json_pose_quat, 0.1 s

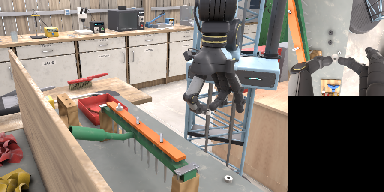R 546 44 202, 1 0 -100, -82 57 0, 14, tips 0 -22 158, 30 97 176, 0 15 160, -30 94 176. Camera 1210 144 495, -85 -38 -36, -40 92 -1
{"arm": {"position": [0.546, 0.044, 0.202], "rotation": [0.004, -0.463, 0.886, 0.001], "gripper": 0.014, "thumb": [0.000, -0.022, 0.158], "index": [0.030, 0.097, 0.176], "middle": [0.000, 0.015, 0.160], "ring": [-0.030, 0.094, 0.176]}}

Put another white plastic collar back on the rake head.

{"arm": {"position": [0.560, -0.007, 0.219], "rotation": [0.001, -0.462, 0.887, 0.001], "gripper": 0.000, "thumb": [0.000, -0.018, 0.155], "index": [0.030, 0.098, 0.176], "middle": [0.000, 0.008, 0.157]}}
